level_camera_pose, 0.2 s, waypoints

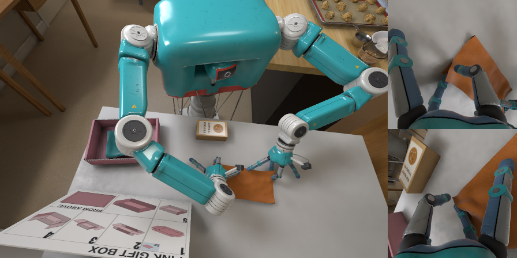R 115 702 213, 9 74 67, -22 67 -71, 14, tips 0 -14 123, 93 0 111, 0 14 124, -93 0 112. L 338 703 178, -7 84 -54, -12 -54 -83, 13, tips 0 14 123, 94 0 110, 0 -13 123, -94 0 111. Base. Camera 1488, 4 88 47, 100 -5 0
R529675303509574567478567429014t500500500i500500500m500500500r500500500 L585676295493584446488446417013t500500500i500500500m500500500r500500500 B500500500

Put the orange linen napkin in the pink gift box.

R528675303509574567478567429016t500499500i503500497m500501499r497500497 L585676296493584446488446417015t500501500i502500499m500499500r498500498
